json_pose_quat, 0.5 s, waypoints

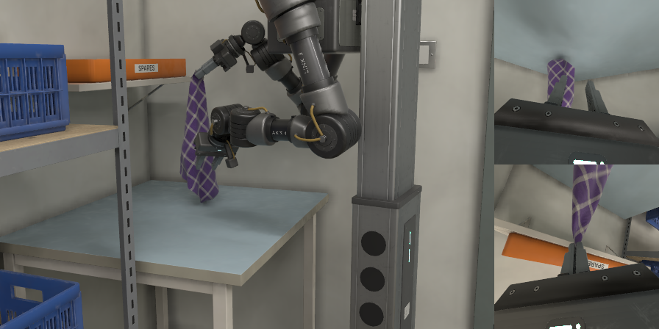R 503 -69 1193, 74 32 -59, -61 68 -40, 2. L 378 85 944, 62 -39 -68, 62 78 12, 36. Base. Camera -532 1389 1236, 50 -85 -18, -86 -51 -1
{"right": {"position": [0.503, -0.069, 1.193], "rotation": [0.455, -0.400, 0.796, -0.025], "gripper": 0.002}, "left": {"position": [0.378, 0.085, 0.944], "rotation": [0.390, 0.324, 0.858, -0.077], "gripper": 0.036}, "base": [0.000, 0.000, 0.000]}

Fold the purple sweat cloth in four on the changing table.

{"right": {"position": [0.504, -0.069, 1.195], "rotation": [0.459, -0.346, 0.819, 0.005], "gripper": 0.001}, "left": {"position": [0.378, 0.084, 0.944]}}
